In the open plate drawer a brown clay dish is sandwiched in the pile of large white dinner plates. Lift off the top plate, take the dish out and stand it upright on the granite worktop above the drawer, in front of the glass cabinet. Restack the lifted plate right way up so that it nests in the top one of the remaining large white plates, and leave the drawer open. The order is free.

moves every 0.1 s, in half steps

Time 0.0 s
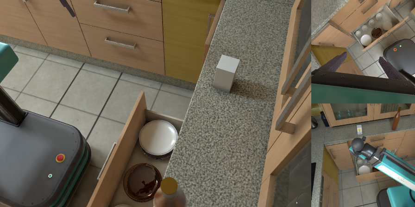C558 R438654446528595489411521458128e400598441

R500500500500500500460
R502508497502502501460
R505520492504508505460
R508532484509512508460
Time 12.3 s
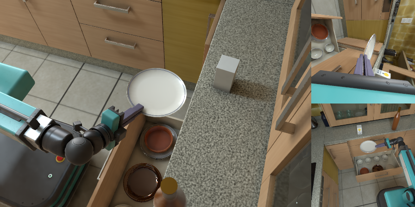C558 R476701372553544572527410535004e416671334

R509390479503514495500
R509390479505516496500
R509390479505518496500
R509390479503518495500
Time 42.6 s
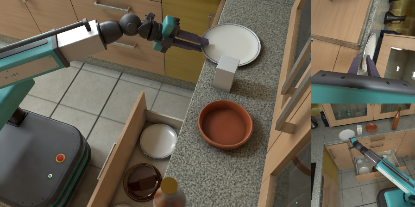C558 R534690428591541499541409500026e446665422

R500500500500500500474
hold
hold
hold
R498504499
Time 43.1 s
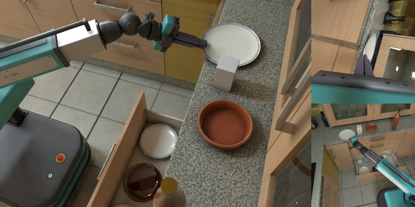C558 R534689428592540499540408501002e446664422

hold
hold
hold
R494498501
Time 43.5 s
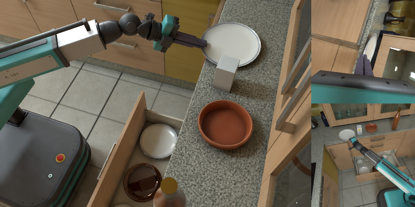C558 R534689428592540499540408502002e446665422

R489486502505500503500
R481472504503494502500
R472462503501488498500
R464462496502480494500
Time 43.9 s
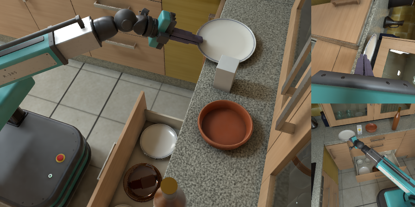C558 R529684429590543506543410503002e443659419

R458470492500474493500
R454474487499470494500
R450478484499470494500
R447482482499470494500
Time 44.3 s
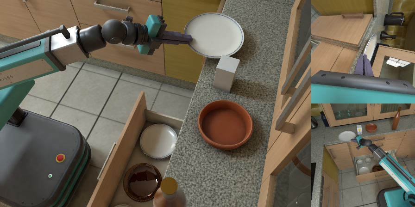C558 R519681426586543528541410514002e435655405

R442486479499468494500
R435490475499466494500
R431496470499464494500
R426506466501464496500
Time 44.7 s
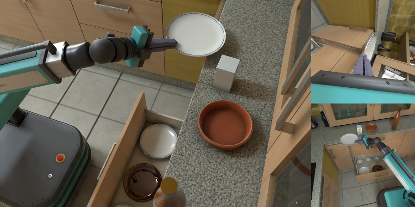C558 R504680421574543551535410526002e429655388

R425514461501464496500
R427532455501464496500
R428552449499466497500
R438572445499472497500
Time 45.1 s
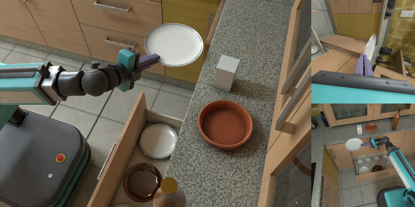C558 R489688411558543569526410535002e424660369

R449586446499478497500
R462598452499484497500
R472604458501490498500
R481608464501496498500
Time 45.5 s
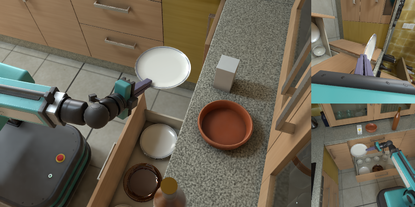C558 R482710401550544574521410539002e423677357

R486610467501498498500
R490608472501498498500
R490608475501498498500
R494610477
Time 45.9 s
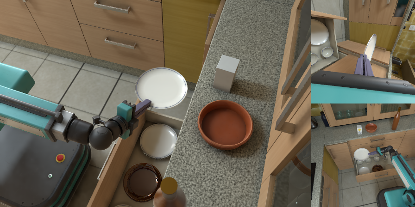C558 R480731396550545574520411540002e422696352

R495610478501500498500
R497610479499498497500
R496610481
R496610483501496498500
